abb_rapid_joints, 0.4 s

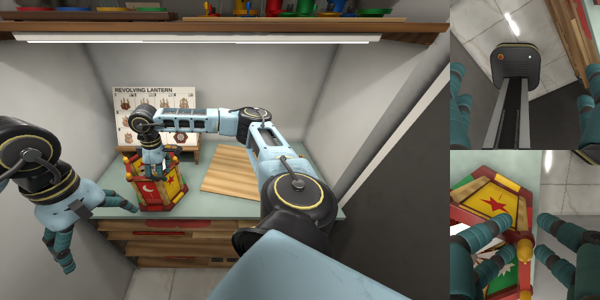R joints 82 61 -79 97 -93 92 94, 498 -304 1019, 2 4 -100, -52 86 2, 23, tips 19 -20 131, 19 19 131, -19 17 130, -19 -18 130. L joints 100 2 -83 84 -80 98 -6, 403 -80 1115, 0 0 -100, 0 -100 0, 112, tips 19 66 131, 19 -66 131, -19 -66 131, -19 66 131. Torso joints 748. Base. Head -60 39. Camera 97 -76 1459, 39 -67 -63, -86 -50 0
T_ROB_R: MoveAbsJ [81.7,61.0,-78.7,96.8,-92.6,92.3,94.3], vmax, fine, tool0;
T_ROB_R: g_MoveTo 22.6;
T_ROB_R: Set_thumb [18.6,-19.5,130.9];
T_ROB_R: Set_index [18.6,19.2,130.9];
T_ROB_R: Set_middle [-18.6,17.4,129.9];
T_ROB_R: Set_ring [-18.6,-17.7,130.2];
T_ROB_L: MoveAbsJ [100.3,1.8,-83.1,84.4,-80.4,98.1,-6.1], vmax, fine, tool0;
T_ROB_L: g_MoveTo 111.7;
T_ROB_L: Set_thumb [18.6,66.1,131.0];
T_ROB_L: Set_index [18.6,-66.1,131.0];
T_ROB_L: Set_middle [-18.6,-66.1,131.0];
T_ROB_L: Set_ring [-18.6,66.1,131.0];
Set_torso [748.1];
Set_base [0.0,0.0,0.0];
Set_head [-59.8,39.2];

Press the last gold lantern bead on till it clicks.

T_ROB_R: MoveAbsJ [84.0,59.4,-78.4,96.1,-92.8,96.4,95.2], vmax, fine, tool0;
T_ROB_R: g_MoveTo 14.0;
T_ROB_R: Set_thumb [18.6,-14.6,130.9];
T_ROB_R: Set_index [18.6,15.4,130.9];
T_ROB_R: Set_middle [-18.6,15.1,131.1];
T_ROB_R: Set_ring [-18.6,-15.4,131.3];
Set_base [-0.2,-0.2,0.0];
Set_head [-59.6,39.2];
